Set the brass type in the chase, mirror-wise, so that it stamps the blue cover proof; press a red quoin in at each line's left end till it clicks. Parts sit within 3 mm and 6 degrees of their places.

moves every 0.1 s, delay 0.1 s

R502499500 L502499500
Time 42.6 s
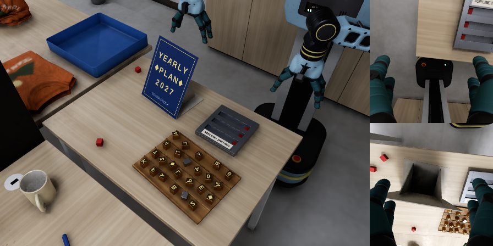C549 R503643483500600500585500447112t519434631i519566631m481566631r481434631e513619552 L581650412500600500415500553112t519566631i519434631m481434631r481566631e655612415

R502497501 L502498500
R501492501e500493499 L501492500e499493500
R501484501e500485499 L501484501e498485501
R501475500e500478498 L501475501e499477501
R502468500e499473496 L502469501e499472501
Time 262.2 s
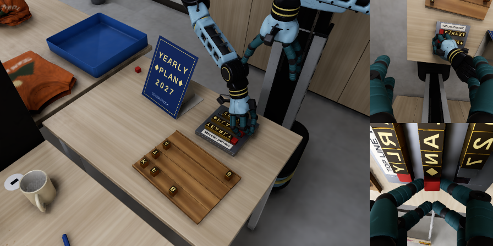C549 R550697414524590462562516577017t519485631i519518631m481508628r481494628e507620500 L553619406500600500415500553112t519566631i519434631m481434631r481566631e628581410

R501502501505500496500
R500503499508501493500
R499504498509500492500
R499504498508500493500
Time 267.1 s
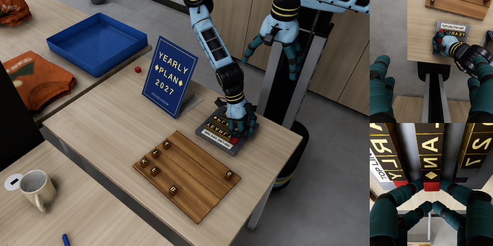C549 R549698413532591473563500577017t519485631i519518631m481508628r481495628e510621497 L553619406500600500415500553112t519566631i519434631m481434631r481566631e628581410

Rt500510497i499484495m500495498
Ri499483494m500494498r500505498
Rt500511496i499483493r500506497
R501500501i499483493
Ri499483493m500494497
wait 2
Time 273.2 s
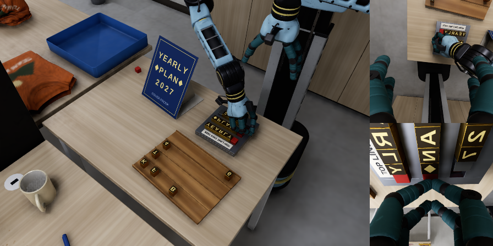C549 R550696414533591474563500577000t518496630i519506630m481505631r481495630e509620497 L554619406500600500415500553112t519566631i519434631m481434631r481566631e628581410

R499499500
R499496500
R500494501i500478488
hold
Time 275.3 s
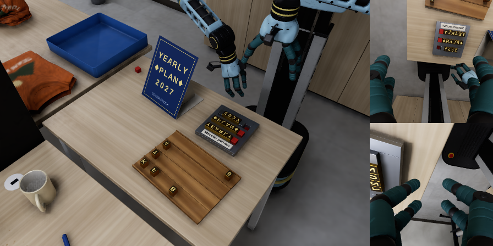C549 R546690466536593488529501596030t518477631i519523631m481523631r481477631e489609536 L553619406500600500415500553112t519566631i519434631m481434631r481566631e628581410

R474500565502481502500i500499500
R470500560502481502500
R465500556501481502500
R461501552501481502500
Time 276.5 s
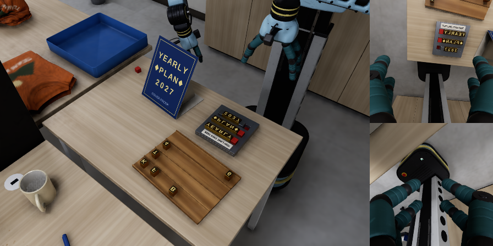C549 R502691512530595510466501594028t518477631i519522631m481522631r481478631e492591566 L553619406500600500415500553112t519566631i519434631m481434631r481566631e628581410

R422499511499481503500
R418500507499481503500
R415501502499481503500
R413502498499481503500e488517460
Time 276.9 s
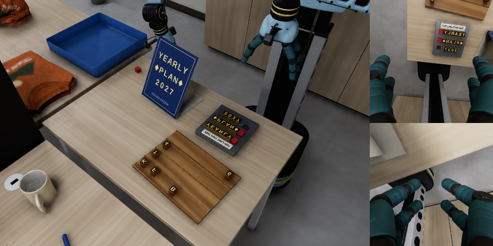C549 R476691516525596515447501585028t518477631i519522631m481522631r481478631e491594562 L553619406500600500415500553112t519566631i519434631m481434631r481566631e628581410

R422505495499484503500
R439508495499488503500
R461508496499492503500
R480506498
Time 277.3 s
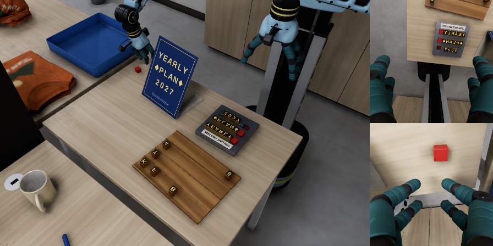C549 R451693515522596517434502575028t518477631i519522631m481522631r481478631e488599549 L553619406500600500415500553112t519566631i519434631m481434631r481566631e628581409

hold
hold
hold
hold
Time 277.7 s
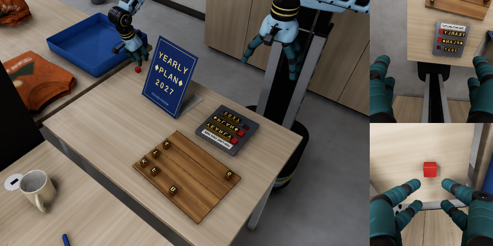C549 R448694515520597517432501573028t518477631i519522631m481522631r481478631e488600547 L553619406500600500415500553112t519566631i519434631m481434631r481566631e628581409

hold
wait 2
R502499499
hold
hold
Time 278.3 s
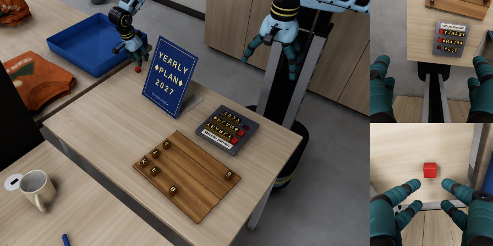C549 R448695514519597517432501573028t518477631i519522631m481522631r481478631e488600547 L553619406500600500415500553112t519566631i519434631m481434631r481566631e628581409

R501499500
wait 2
R500506500505500496500
R499514499510500491500
R500520497512500488500
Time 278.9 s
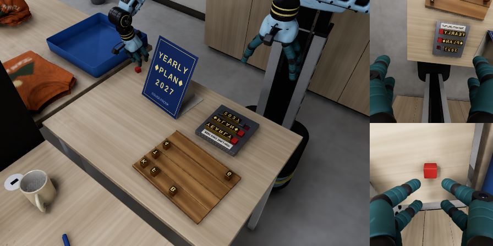C549 R448696514521596520432500573028t518477631i519522631m481522631r481478631e488604541 L553619406500600500415500553112t519566631i519434631m481434631r481566631e628581409

R502518497509500491500
R504514498505500495500t500505500i500495500m500495500r500506500
R503508500
Rt500505500i500495500
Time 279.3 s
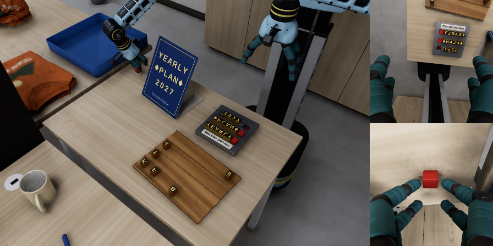C549 R447702513531591528432501573024t518480631i519520631m481520631r481480631e492614524 L553619406500600500415500553112t519566631i519434631m481434631r481566631e628581409

Rt500505500i500495500m500495500r500505500
Rt500503499i500495499m500496499r500505499
Rt500508497i500487495m500488496r500512495
R502498501t500513494i500479491m500482492r500519491
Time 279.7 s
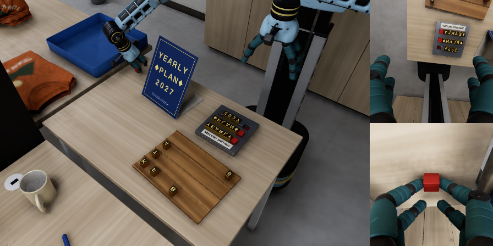C549 R448702513531591529432500573018t518483631i519518632m481515631r481486631e493615522 L553619406500600500415500553112t519566631i519434631m481434631r481566631e628581410

R503491501t500513494i500479490m500483492
R504482501t500514494i500478490m500488494r500512494
R512473503500502500500t500513495m500490495
R525469506500505500500t500514495i500477490m500489495r500511495
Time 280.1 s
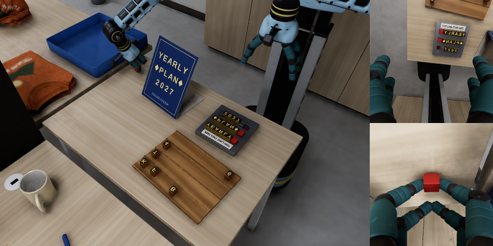C549 R448700513531591529432500573016t518484630i519517631m481507627r481495627e490609530 L553619406500600500415500553112t519566631i519434631m481434631r481566631e628581409

R548472509499509499500
R570477512499513499500
R585485512498517498500
R590491510498519497500
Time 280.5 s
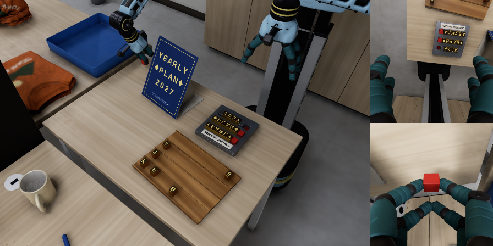C549 R463692516532591525439500579016t518484630i519517631m481507628r481495627e488597553 L553619406500600500415500553112t519566631i519434631m481434631r481566631e628581409

R589496505498520497500t500513495i500479491m500490495r500509495
R586498500498520497500
R582498495498519497500m500491496r500508496
R579498491498519497500t500512496i500480492
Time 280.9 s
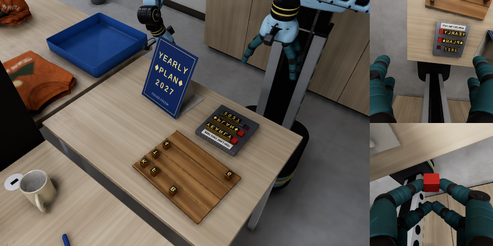C549 R491691517538591516457502590016t518484630i519517631m481507628r481495627e492592565 L553619406500600500415500553112t519566631i519434631m481434631r481566631e628581410

R574498486497519497500
R570499482497520498500
R566499477497520498500
R563499472498519498500i500481492m500492496r500507496
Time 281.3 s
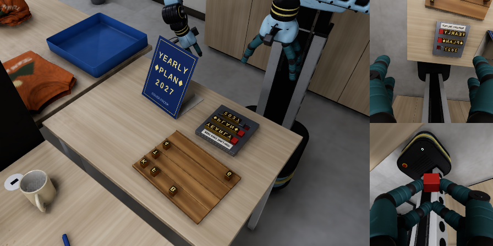C549 R517690511541591503480506598016t518484631i519517631m481507628r481495627e493591568 L553619406500600500415500553112t519566631i519434631m481434631r481566631e628581410

R559499467498519498500t500511496m500493496
R555499462498519499500i500482493m500493497r500506497
R551499457497519499500e491520471
R547499453497519500500
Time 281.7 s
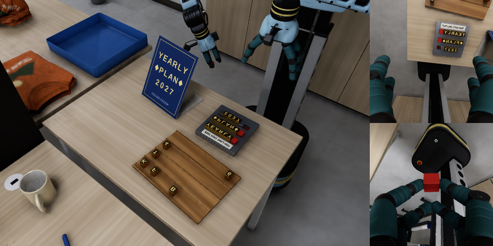C549 R533691501542591494498507600016t518484631i519517631m481507628r481495627e491596562 L553619406500600500415500553112t519566631i519434631m481434631r481566631e628581410

R542498448497519500500
R538499444497519500500
R535499439497519500500
R531499434497519500500
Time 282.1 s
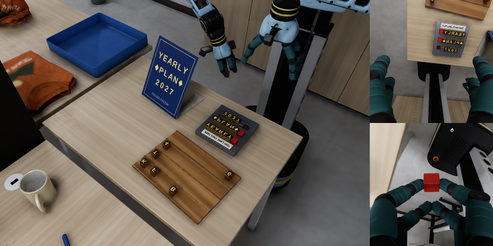C549 R546691484539590483519510598016t518484631i519517631m481507628r481495627e489605548 L553619406500600500415500553112t519566631i519434631m481434631r481566631e628581410

R527499429497519501500e506529441
R523499424497519501500
R519499419497519501500
R515499415497519501500
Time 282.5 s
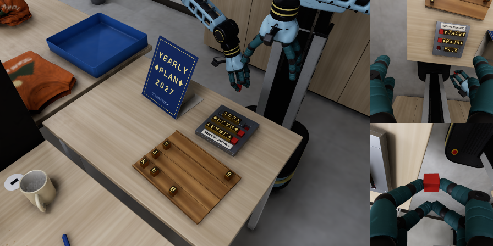C549 R554691460534590473539512591016t518484631i519517631m481507628r481495627e492614528 L553619406500600500415500553112t519566631i519434631m481434631r481566631e628581410

R511500411497519502500
R507501413498518502500
R504503428498515501500
R502504448498511501500
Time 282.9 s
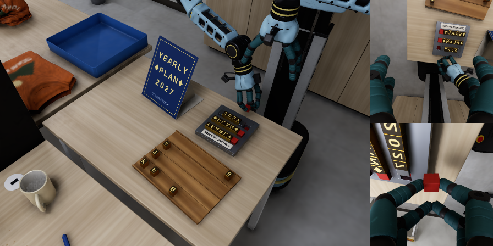C549 R558691432527590466556514582016t518484631i519517631m481507628r481495627e501621509 L553619406500600500415500553112t519566631i519434631m481434631r481566631e628581410

R501503470
Re507500488
hold
R499500499
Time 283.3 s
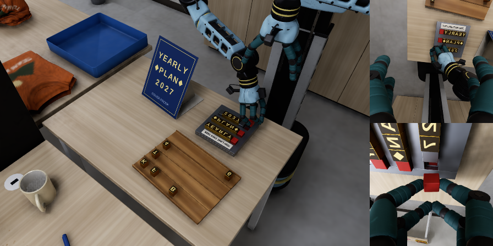C549 R558692422524590463562515577016t518484631i519517631m481507628r481495627e505622504 L554619406500600500415500553112t519566631i519434631m481434631r481566631e628581410

hold
hold
R498507502
R495512504
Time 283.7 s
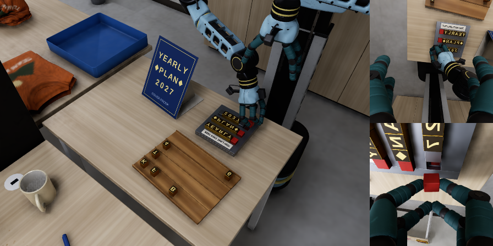C549 R558693421524589462562516577016t518484631i519517631m481507628r481495627e505622504 L553619406500600500415500553112t519566631i519434631m481434631r481566631e628581410

R495514504
R497510503
R498506503
R498503503
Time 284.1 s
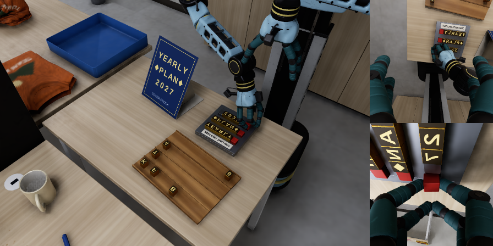C549 R556697422524589462562516577016t518484631i519517631m481507628r481495627e505623505 L553619406500600500415500553112t519566631i519434631m481434631r481566631e628581410

Rt500510497m500494497
R500501502
R501501502501500500500
R502501502502500499500
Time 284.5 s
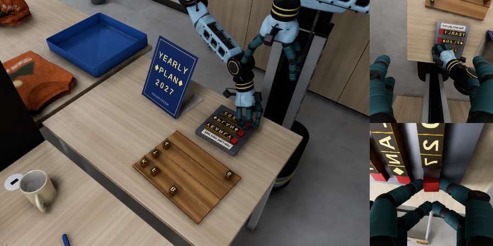C549 R556697423524590463562516577016t518484631i519516631m481507628r481495627e505623505 L553619406500600500415500553112t519566631i519434631m481434631r481566631e628581410

R501502500505500496500r500505498
R499502499508500494500i500484493m500495497
R499503497509500493500t501510497m500495498r500504498
R499502497508500493500i499485494m500496498
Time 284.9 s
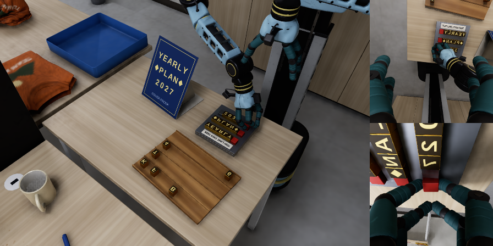C549 R556698423529591469563507578016t518483631i519516631m481507628r481495628e506623503 L554619406500600500415500553112t519566631i519434631m481434631r481566631e628581410

R499502498505500495500
hold
R500501500501500499500i500485494r500504498
Rt500509497
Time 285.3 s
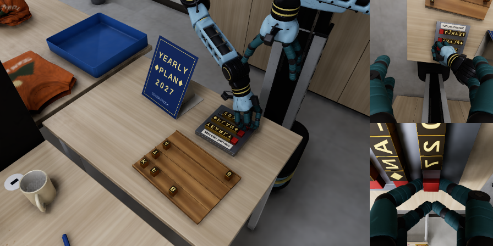C549 R555698422533591473563500578016t519484631i519516631m481507628r481495628e507623502 L554619406500600500415500553112t519566631i519434631m481434631r481566631e628581410

hold
hold
R501499501
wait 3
R501500500t500505498i500491497m500498499r500502499
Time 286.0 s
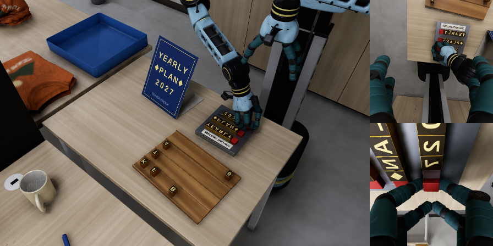C549 R555698422533591474563500578017t519484631i519517631m481507628r481495628e507623502 L553619406500600500415500553112t519566631i519434631m481434631r481566631e628581410

Rt500501500i500498500m500499500r500501500
R501501500t500498500i500502500m500502500r500498500
Rt500496500i500504500m500504500r500496500
R500501501t500494500i500506500m500508501r500490501
Rt500494500i500506500m500510502r500489502
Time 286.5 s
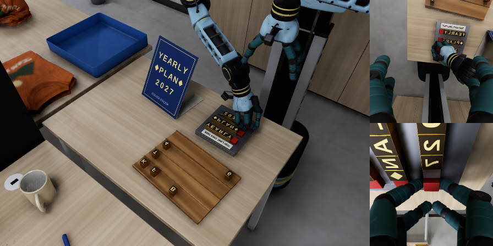C549 R556698422533591473563500578021t519482631i519519631m481510628r481492628e507623502 L554619406500600500415500553112t519566631i519434631m481434631r481566631e628581410

Rt500494500i500506500m500509502r500489502
Rt500495500i500505500m500507502r500492502
Rm500505501
Ri500504500r500497501
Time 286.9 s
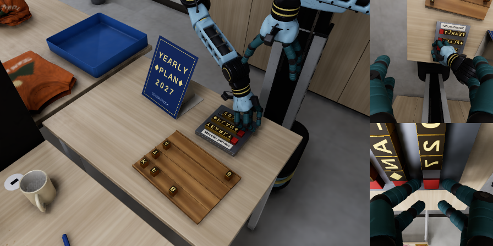C549 R556698422533591474563500578029t519478630i519524631m481519630r481481630e507623502 L554619406500600500415500553112t519566631i519434631m481434631r481566631e628581410

Rt500498500i500500501m500501500r500500501
Rt500503500i500493499m500494499r500506499
R500499500t500506499i500487497m500488497r500511497
R500496500t500508498i500485496m500486496r500513495
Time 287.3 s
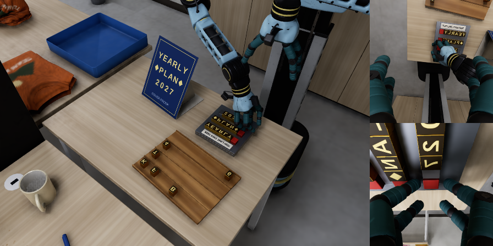C549 R555698422533591474563500578024t519480630i519520630m481517630r481483630e507623502 L554619406500600500415500553112t519566631i519434631m481434631r481566631e628581410

R501492500t500498501i500501501m500505501r500495501
R501487501i500506502
R502485501t500495502i500507502r500489503
Rt500498501i500504501
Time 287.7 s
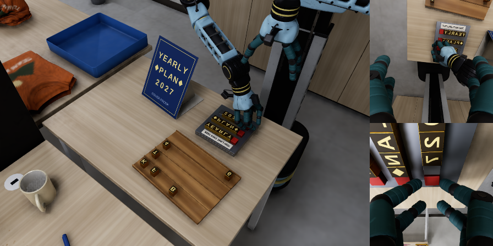C549 R555695422533591473563500578027t519478631i519521631m481519630r481481630e506622502 L553619406500600500415500553112t519566631i519434631m481434631r481566631e628581410

Ri500501500
hold
Rt500506500i500495500m500496501r500504501
Rm500496500r500504500
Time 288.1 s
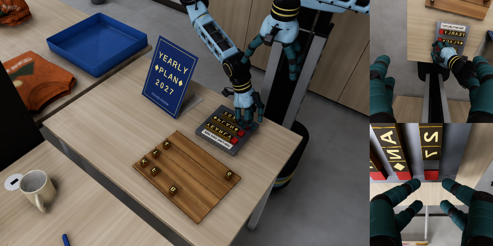C549 R556694422533591473563500578027t519478632i519522631m481521631r481479631e505621502 L553619406500600500415500553112t519566631i519434631m481434631r481566631e628581410

Rt500506499i500495500m500495500r500504500
Rt500506500i500495500m500494500r500505500
Rt500506500i500495500r500505500
Rt500505500i500495500m500495500r500505500
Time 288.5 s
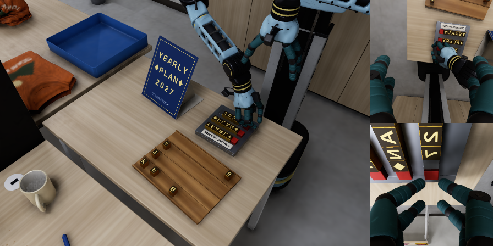C549 R556694422533591473563500578013t519486631i519516631m481515631r481484631e505621502 L553619406500600500415500553112t519566631i519434631m481434631r481566631e628581410

Rt500506500i500495500m500495500r500505500
Rt500506500i500495500m500495500r500505500
Rt500505500i500495500m500495500r500505500
Rt500505500i500495500m500495500r500505500
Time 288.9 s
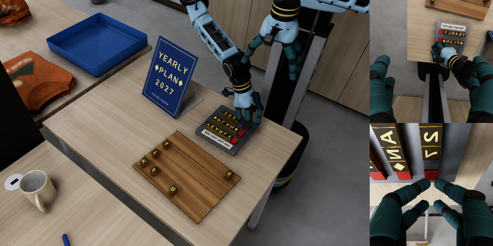C549 R556694422533591473563500578001t519493631i519510631m481510631r481490631e505621502 L553619406500600500415500553112t519566631i519434631m481434631r481566631e628581410

Ri500495500m500495500r500505500
Rt500501500i500497500m500498500r500503500
Rt500505497i500493497m500493497r500506497
Rt500504498m500494498r500505498
Rt500505498m500494497
Rr500505498
Ri500494498
R501501500m500495498
R501503500t500503498i500494498r500505498
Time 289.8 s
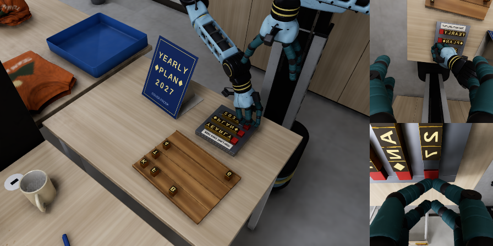C549 R556694422533591473563500578000t519496631i519508631m481506631r481493631e505621502 L553619406500600500415500553112t519566631i519434631m481434631r481566631e628581410

R501506500m500496498
R501507501i500495497
R501507501
R500507501t500505497i500492496m500492496r500508496
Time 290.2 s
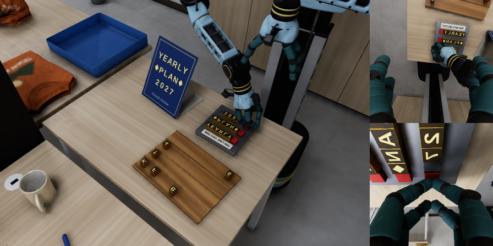C549 R556695422533591473563500578000t519495631i519507631m481506631r481493631e506622502 L553619406500600500415500553112t519566631i519434631m481434631r481566631e628581410

Rt500511495i500484492m500484492r500516492
Rt500515492i500478488m500478487r500522487
R500504501t500515493
R500503501i500478489m500479488r500521488
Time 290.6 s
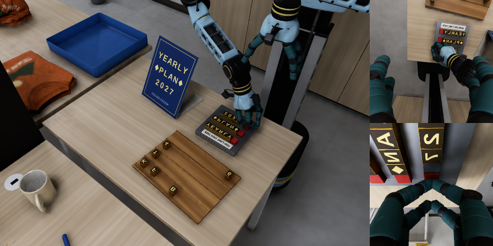C549 R556696422533591473563500578000t518496630i519507630m481505630r481494630e506622502 L554619406500600500415500553112t519566631i519434631m481434631r481566631e628581410

R500500501
R500498501
R500496501i500478488
R500494501
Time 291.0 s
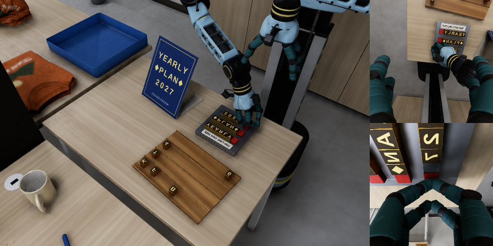C549 R556696422533591474563500578000t519497630i519507631m481505630r481495630e506622502 L553619406500600500415500553112t519566631i519434631m481434631r481566631e628581410

hold
hold
hold
hold
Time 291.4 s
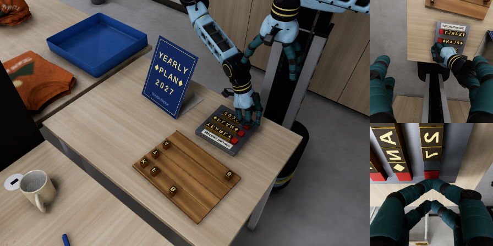C549 R556694422533591473563500578000t519497630i519507631m481505630r481495630e506622502 L553619406500600500415500553112t519566631i519434631m481434631r481566631e628581410

R494496502500497500500i500478488
R485492503500492500500t500507495i500486492m500487492r500513492
R468484506500483500500t500492499i500502498m500503498r500497498
R453477508500476500500t500491500i500505500m500507500r500493500
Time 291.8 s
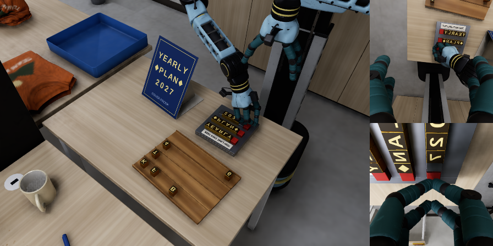C549 R551692423535591476557500582000t519495630i519507630m481506630r481494630e504620503 L554619406500600500415500553112t519566631i519434631m481434631r481566631e628581410

R441471510500470500500t500479501i500519501m500520501r500480501
R436468510500467500500t500473502i500530502m500530502r500470502
R434466511500465499500t500465501i500538501m500538501r500463501
R437467510500467499500t500465500i500540500m500540500r500460500
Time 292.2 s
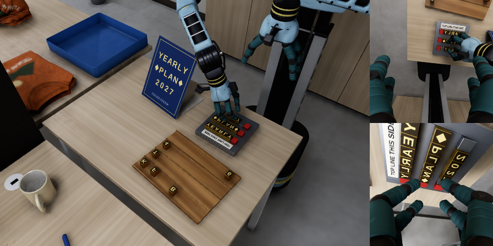C549 R531683426540591489525500597048t519467632i519531632m481531632r481468632e499613505 L553619406500600500415500553112t519566631i519434631m481434631r481566631e628581410

R450473509500473499500t500468500i500531500m500532500r500469500
R465481507500481500500i500523499m500523499r500477499
R480489504500489500500t500488499i500513499m500513499r500487499
Rt500496499i500506499m500506499r500494499
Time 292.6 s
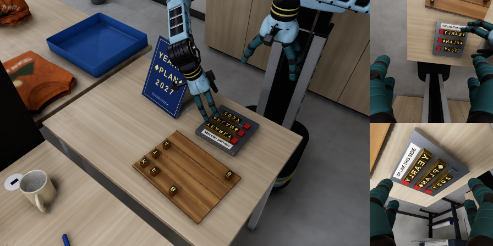C549 R517676428543590500500500600112t519435632i519564632m481564632r481436632e498609504 L553619406500600500415500553112t519566631i519434631m481434631r481566631e628581410

hold
hold
R501499501
hold
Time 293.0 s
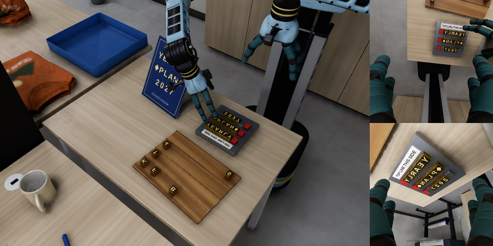C549 R516675428543590501498500600112t519434631i519566631m481566631r481434631e498609503 L553619406500600500415500553112t519566631i519434631m481434631r481566631e628581410

hold
hold
hold
hold
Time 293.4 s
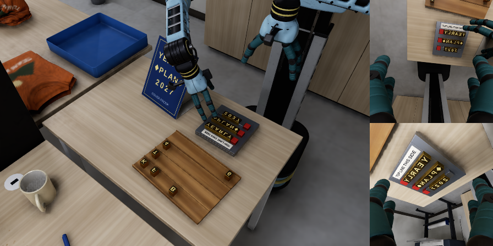C549 R516675428543590501498500600112t519434631i519566631m481566631r481434631e498609503 L553619406500600500415500553112t519566631i519434631m481434631r481566631e628581410

hold
